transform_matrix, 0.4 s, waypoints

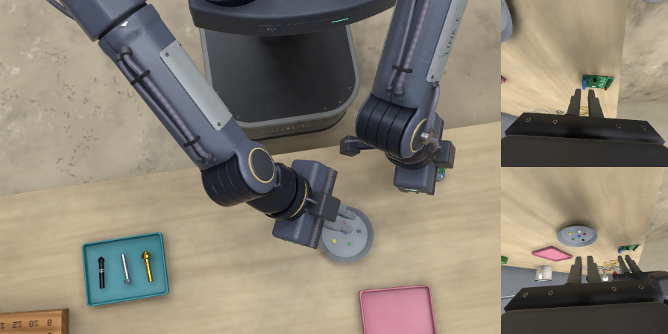R 575 -40 76, 31 66 -68, -90 43 0, 10. L 515 124 45, 19 53 -83, -94 35 0, 13. Camera 592 -191 777, -17 3 -99, 15 99 1
right matrix: -0.295 -0.902 0.315 0.575 -0.616 0.431 0.660 -0.040 -0.731 0.001 -0.682 0.076; gripper: 0.010
left matrix: -0.288 -0.939 0.191 0.515 -0.776 0.345 0.528 0.124 -0.561 0.004 -0.828 0.045; gripper: 0.013

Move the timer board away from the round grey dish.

right matrix: -0.294 -0.902 0.315 0.575 -0.616 0.431 0.660 -0.041 -0.731 0.000 -0.682 0.076
left matrix: -0.284 -0.941 0.185 0.518 -0.781 0.338 0.525 0.123 -0.557 0.005 -0.831 0.022
